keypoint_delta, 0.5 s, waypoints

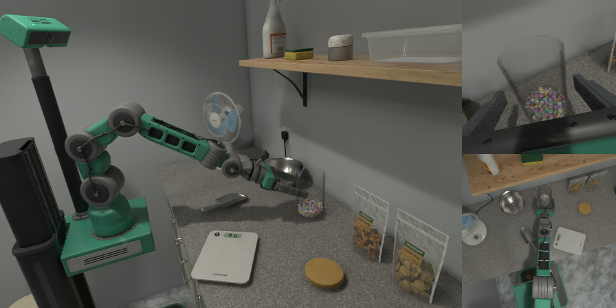R 201 503 927, 90 42 5, 6 0 -100, 110. Camera 618, -3 36 93, 100 9 0

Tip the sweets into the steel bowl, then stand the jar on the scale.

R550524503501499499501499499
